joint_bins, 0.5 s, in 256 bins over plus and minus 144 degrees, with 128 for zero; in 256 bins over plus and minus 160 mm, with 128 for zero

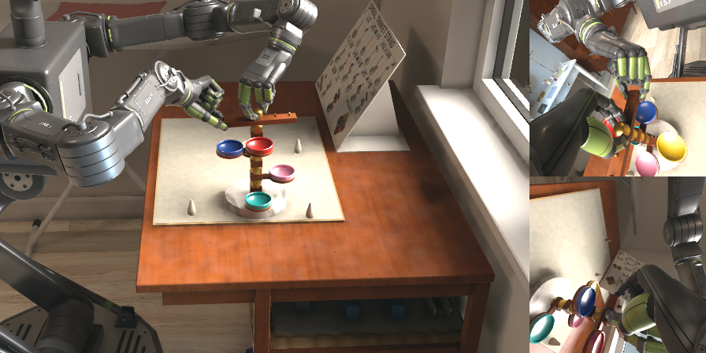R joints 107 47 -94 132 69 -40 -18, 423 -19 216, 73 16 -67, -21 98 1, 9, tips 17 30 124, 17 63 125, 7 45 62, -11 43 56, -22 42 51. L joints 99 8 -75 51 124 -101 -76, 495 -3 237, 0 0 -100, 63 78 0, 18, tips 14 -29 125, 24 -61 126, 5 -62 125, -10 -43 56, -22 -42 51. Torso joints 293. Base. Camera 608 -1557 982, -5 86 -50, 100 7 2

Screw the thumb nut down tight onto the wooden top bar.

128 128 128 128 128 128 128 0 128 128 128 128 128 128 128 128 128 128 128 128 128 128 128 132 143 121 156 117 157 178 88 128 136 129 128 120 129 128 121 129 128 129 133 128 129 132 128 128 128 128
